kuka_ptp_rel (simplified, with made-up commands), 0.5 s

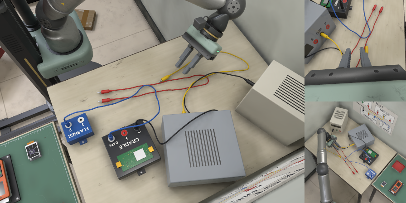R joints 42 40 0 62 -37 103 -57, 359 -466 94, -68 -18 -71, -26 97 0, 23. Torso joints 279. Base. Camera 80 -816 757, 19 38 -90, 91 -42 1

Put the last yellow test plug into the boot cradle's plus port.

PTP_REL {A1 -0.08, A2 1.90, A3 1.32, A4 0.02, A5 4.81, A6 4.63, A7 10.88}
SET_torso({t1 -0.8})
